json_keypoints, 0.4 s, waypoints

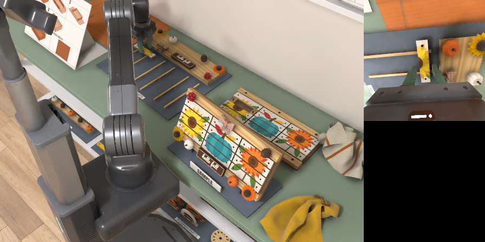R 507 581 42, 0 -1 -100, 99 10 0, 40. Base. Camera -300 -776 1229, 40 55 -73, 79 -61 -2
{"arm": {"points": [506.4, 582.3, 161.7, 476.9, 578.1, 41.6, 536.4, 584.3, 41.7]}, "base": [0.0, 0.0, 0.000]}

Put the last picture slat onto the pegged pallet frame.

{"arm": {"points": [506.4, 581.7, 150.2, 477.0, 577.6, 30.1, 536.5, 583.8, 30.2]}}
